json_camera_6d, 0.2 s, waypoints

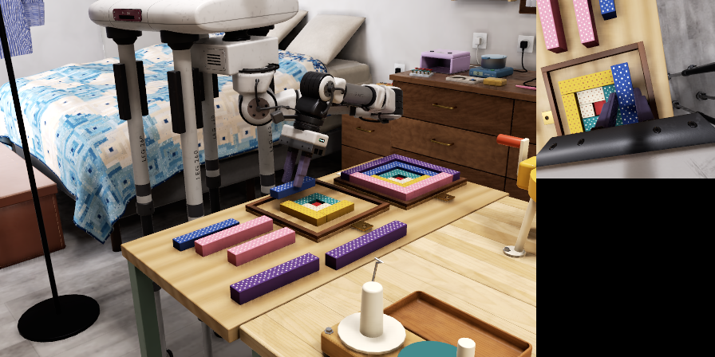R 57 3 1324, -25 96 9, -65 -24 72, 28. Camera 1391, -4 -94 -35
{"arm": {"position": [0.057, 0.003, 1.324], "rotation": [-0.715, -0.124, -0.688, -0.651, -0.240, 0.720], "gripper": 0.028}}

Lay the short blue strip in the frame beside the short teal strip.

{"arm": {"position": [0.058, 0.021, 1.329], "rotation": [-0.715, -0.124, -0.688, -0.651, -0.240, 0.720], "gripper": 0.000}}
